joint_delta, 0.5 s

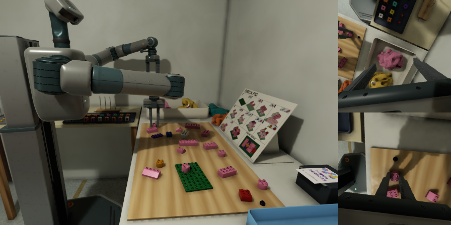R joints 84 -1 -96 96 -97 85 22, 486 143 28, 0 0 -100, 97 -24 0, 30. L joints 121 67 -103 99 -76 103 -128, 539 480 291, 0 0 -100, -35 94 0, 128. Torso joints 635. Base. Camera 279 -931 429, 26 92 -28, 96 -27 2

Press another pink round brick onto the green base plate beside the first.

R536557531562536528566489 L500499500500500500501500 B500500500
